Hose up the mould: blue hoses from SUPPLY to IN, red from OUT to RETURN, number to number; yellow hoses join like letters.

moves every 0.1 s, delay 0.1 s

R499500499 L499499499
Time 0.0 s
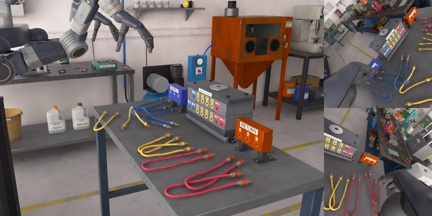C518 R473538541500600500600500501096t515488623i521606624m504606625r487607622l472604602e408537577 L425541663500600500400500499096t515512623i521394624m504394625r487393622l472396602e373546710

Lm500502500
Li498500500m500519499r500511501l500502501
R498499498 Li496500500m500544485r500542494l502524507
Li495500500m501554462r502563467l506554496
Lm502540457r503550448l507560468
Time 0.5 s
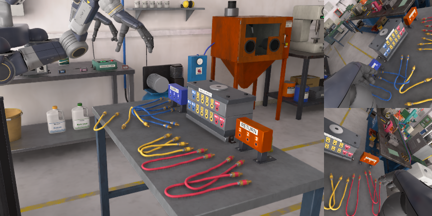C518 R473538541500600500600500501096t515488623i521606624m504606625r487607622l472604602e408537577 L426541663500600500400500499085t515512623i518395624m504429617r487424620l473412608e373546710

Li498500500m502517470l505537455
Lm501504488l501510465
Lm500501494l500500486
Lm500500495r500499495l500499494
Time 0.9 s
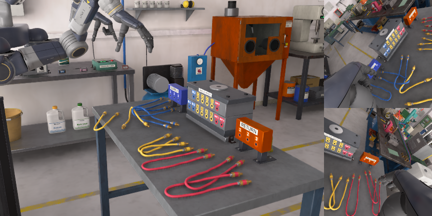C518 R473538541500600500600500501096t515488623i521606624m504606625r487607622l472604602e408537577 L425541663500600500400500499072t515512623i515395624m506456579r490461571l478462564e373546710

Rm500498500
Ri498500500m500481499r500489501l500498501 Lr500500498
Ri496500500m500456485r500458494l502476507 Lr500500499
Ri495500500m502445462r502437467l506446496
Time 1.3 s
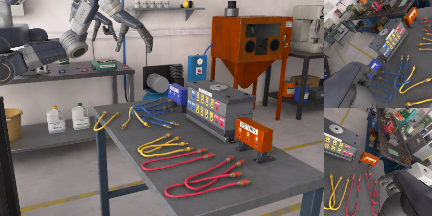C518 R473538541500600500600500501096t515488623i520606624m504593625r487599622l472602603e408537577 L426541663500600500400500499072t515512623i515394624m506456574r490460567l479461560e373546710

Rm502460457r503451448l507440468
Ri498500500m502484470l505463455
Rm501496487l501490465
Rm500499494l500500486
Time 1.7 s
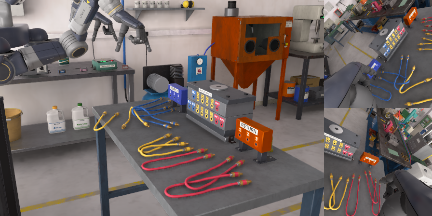C518 R473538541500600500600500501071t515488623i516605624m506544580r490540572l479538570e408537577 L426541663500600500400500499072t515512623i515394624m506456574r490460566l479461560e373546710

Rm500500496r500500495l500501494
R499497499m500500497 L498497498
R499491499e500491500 L498490498e501491500
R498483499e500483500 L499482499e500483500
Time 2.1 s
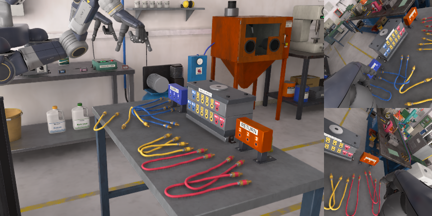C518 R473537541500600500600500501072t515488623i515606624m506544575r490540567l479539560e408537577 L425540663500600500400500499072t515512623i515394624m506456574r490460566l479461560e373546709

R498476499e501479498 L498476499e501478499
R498476499e501479497 L498476499e502478499
R499480498e501480499 L499479498e502481499
R499481498e501481500 L499481498e501481500
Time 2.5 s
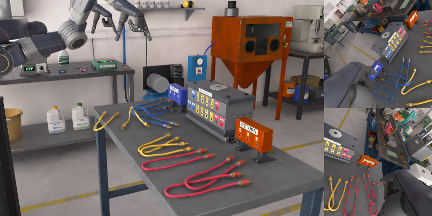C518 R473527541500600500600500501072t515488623i515606624m506543574r490540566l479539560e408528577 L425530663500600500400500499072t515512623i515394624m506456574r490460566l479461560e374537709

R499480499e501480500 L499480499e500480500
R499482499e500481501 L498482499e499482501
R498489499e500487502 L498488499e499488501
hold
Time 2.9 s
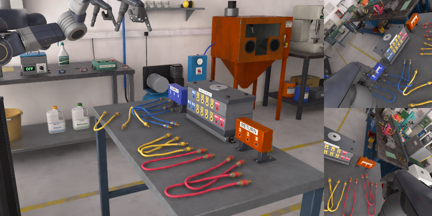C518 R473519541500600500600500501072t515488623i515606624m506543574r490540566l479539560e408519577 L425522663500600500400500499072t515512623i515394624m506456574r490460566l479461560e373528709

hold
hold
hold
hold
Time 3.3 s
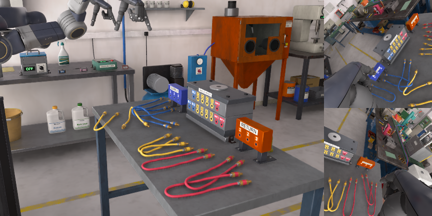C518 R473519541500600500600500501072t515488623i515606624m506543574r490540566l479539560e408518578 L426522663500600500400500499072t515512623i515394624m506456574r490460566l479461560e373527710

R498498498e503503497 L498499498
Re508510492
Re511515489
Re512515487
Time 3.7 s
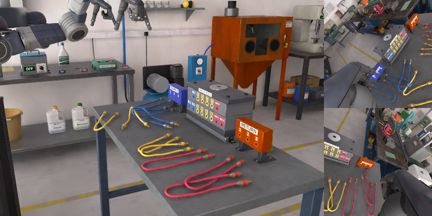C518 R473518541500600499600500501072t515488623i515606624m506543574r490540566l479539560e409520576 L425522663500600500400500499072t515512623i515394624m506456574r490460566l479461560e373527710

hold
hold
hold
hold
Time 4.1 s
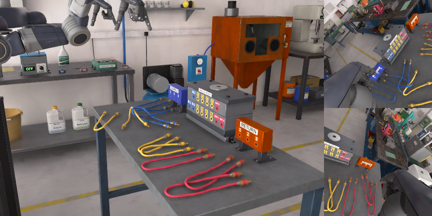C518 R473518541500600500600500501072t515488623i515606624m506543574r490540566l479539560e412524573 L426522663500600500400500499072t515512623i515394624m506456574r490460566l479461560e373527710

B503498503
B510495508
B519490515
R503502497 B528486521
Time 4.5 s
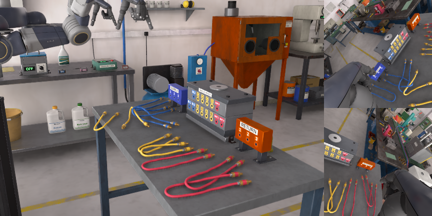C518 R475518542500600500600500503072t515488623i515606624m506543574r490540566l479539560e414524573 L426522664500600500400500497072t515512623i515394624m506456574r490460566l479461560e374527709

B535482527
B541480532
B546477536
B550476539
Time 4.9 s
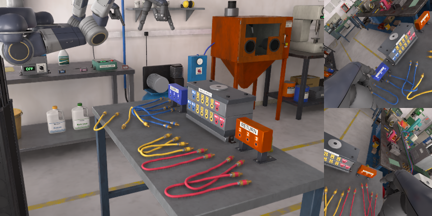C518 R497519547500600500599500512072t515488623i515606624m506543574r490540566l479539560e430524573 L437522664500600500401500489072t515512623i515394624m506456574r490460566l479461560e379527705

B552475541
B553474542
B553474542
B551475540
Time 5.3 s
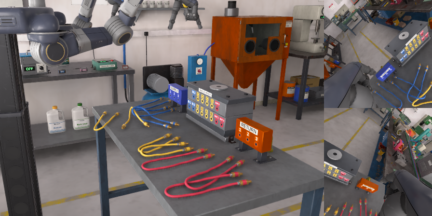C518 R524519559500600500597500524072t515488623i515606624m506543574r490540566l479539560e454524575 L450522667500600500403500476072t515512623i515394624m506456574r490460566l479461560e387527700

B548477538
B544478535
B538481530
B531484525
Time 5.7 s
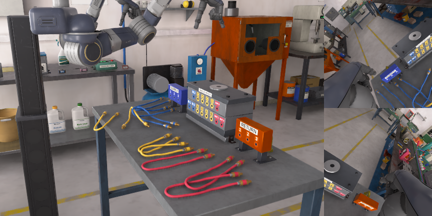C518 R548519572500600500594500535072t515488623i515606624m506543574r490540566l479539560e477524581 L461522670500600500406500465072t515512623i515394624m506456574r490460566l479461560e395527697

B524488519
B516492513
B507496506
hold
